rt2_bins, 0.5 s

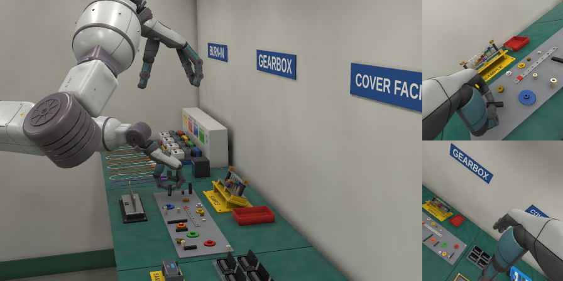R 630 -289 540, 0 0 -100, 100 0 0, 119, tips 21 -14 152, 30 130 154, 6 130 155. L 771 283 48, -1 -4 -100, -96 28 0, 0, tips 24 -42 133, 28 -69 135, 9 -56 79. Base. Camera 266 -1655 691, 32 92 -22, 94 -34 -2

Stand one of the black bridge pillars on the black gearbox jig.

0 128 128 128 128 128 128 0 128 128 128 128 128 128 128 128 128 138 130 136 197 107 124 255 128 127 128 128 129 127 128 128 128 128 128 128
